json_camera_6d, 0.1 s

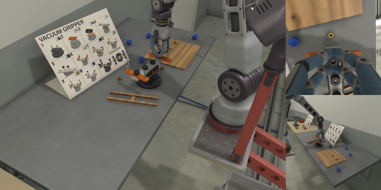R 85 -207 1217, 0 76 65, 78 41 -48, 0, tips 19 -5 145, 18 5 145, -18 5 146, -18 -5 145. Base. Camera 750, 0 -76 -65
{"arm": {"position": [0.085, -0.207, 1.217], "rotation": [0.630, -0.504, 0.591, 0.777, 0.409, -0.478], "gripper": 0.000, "thumb": [0.019, -0.005, 0.145], "index": [0.018, 0.005, 0.145], "middle": [-0.018, 0.005, 0.146], "ring": [-0.018, -0.005, 0.145]}, "base": [0.000, 0.000, 0.000]}

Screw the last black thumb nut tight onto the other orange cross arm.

{"arm": {"position": [0.085, -0.208, 1.216], "rotation": [0.625, -0.507, 0.594, 0.780, 0.407, -0.475], "gripper": 0.000, "thumb": [0.019, 0.005, 0.139], "index": [0.018, -0.011, 0.136], "middle": [-0.018, -0.013, 0.136], "ring": [-0.018, 0.011, 0.136]}, "base": [0.000, 0.000, 0.000]}
